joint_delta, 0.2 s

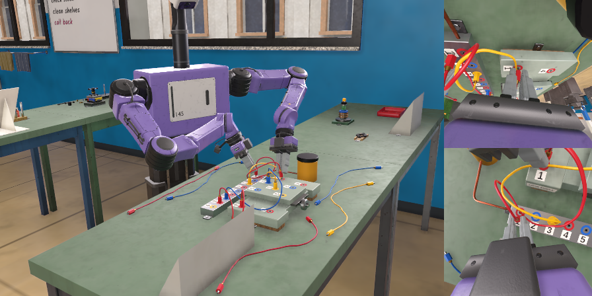R joints 57 0 84 115 -117 -103 97, 266 174 59, 33 38 -87, 75 -66 0, 12. L joints 66 91 89 141 -102 -49 -1, 384 222 77, 37 -38 -85, 89 40 21, 12. Torso joints 833. Base. Camera 1517 -715 605, -82 49 -29, 52 85 -3

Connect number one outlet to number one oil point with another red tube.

R499498515474500519468488 L492511490528440508535488 B500500500
